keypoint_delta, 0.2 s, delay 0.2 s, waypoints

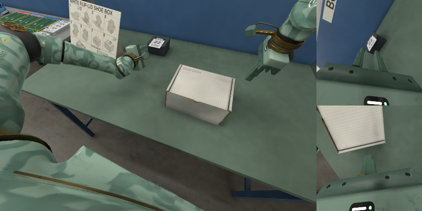R 326 307 340, -3 99 12, 38 -10 92, 0. L -66 372 611, 43 16 89, 20 94 -27, 28. Base. Head 25 55. Camera 502, 0 82 57, 100 0 0

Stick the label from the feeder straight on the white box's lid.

R497500499504499503505499502 L507541574493485510512489494 B500499500 E499500
